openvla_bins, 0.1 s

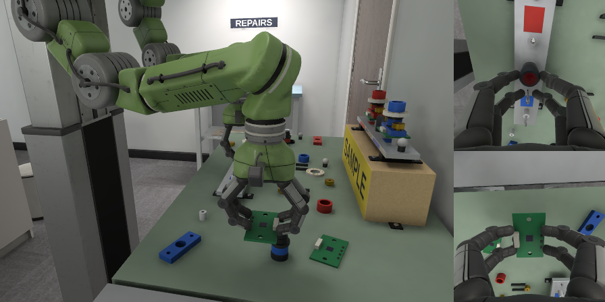R 60 123 511, 2 94 33, -97 -6 22, 38, tips 18 -29 132, 18 24 129, -18 29 131, -18 -29 131. L 39 11 873, 3 94 33, 99 3 -17, 29, tips 18 23 147, 18 -23 147, -18 -15 145, -18 13 145. Base. Camera 366, -2 -95 -33

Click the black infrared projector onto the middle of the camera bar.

128 128 128 128 128 128 74 128 128 128 128 128 128 128 128 128 128 128 128 128 128 128 128 128 128 29 128 128 128 128 127 128 128 128 128 128 128 128 128 128 128
